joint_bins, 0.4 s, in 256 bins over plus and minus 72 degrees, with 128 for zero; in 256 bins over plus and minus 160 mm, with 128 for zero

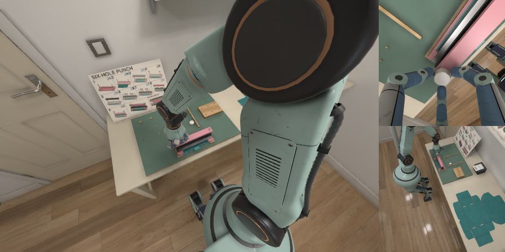R joints -17 10 127 -5 34 -166, 331 108 901, 0 0 -100, -99 -12 0, 36, tips 0 -26 146, 23 13 147, -22 13 146. Torso joints 233. Base. Head -26 56. Camera 39 179 1469, 51 -25 -83, -44 -90 0

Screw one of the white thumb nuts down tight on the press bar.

128 128 128 127 127 127 64 128 128 128 128 128 128 128 128 128 128 128 128 128 128 128
